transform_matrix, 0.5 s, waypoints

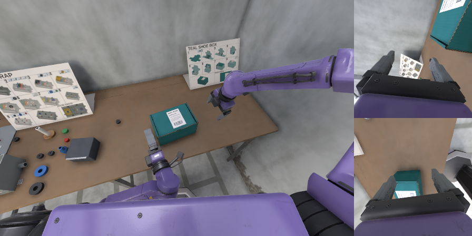R 513 -216 1016, 19 8 -98, -91 -36 -21, 94. L 373 100 1010, 93 36 -5, -5 -2 -100, 93. Base. Head -3 56. Camera 122 -6 1536, 56 -3 -83, -5 -100 0
right matrix: 0.369 -0.909 0.193 0.513 -0.929 -0.361 0.075 -0.216 0.001 -0.207 -0.978 1.016; gripper: 0.094
left matrix: 0.365 -0.050 0.930 0.373 -0.931 -0.016 0.364 0.100 -0.003 -0.999 -0.053 1.010; gripper: 0.093
base: 0.000 0.000 0.000
head: -0.049 0.981

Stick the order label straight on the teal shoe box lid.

right matrix: 0.369 -0.909 0.194 0.512 -0.929 -0.362 0.073 -0.214 0.003 -0.207 -0.978 1.016
left matrix: 0.368 -0.047 0.929 0.347 -0.930 -0.017 0.367 0.192 -0.002 -0.999 -0.050 1.010
